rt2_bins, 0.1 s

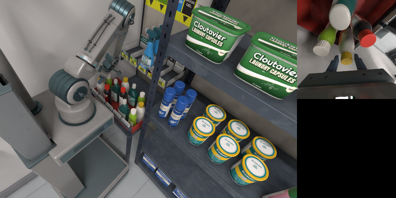R 381 252 197, -24 33 -91, -81 -59 -1, 49. Base. Camera -127 -469 1000, 58 34 -75, 63 -77 14

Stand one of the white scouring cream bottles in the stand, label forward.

0 128 128 128 128 128 128 234 128 128 128
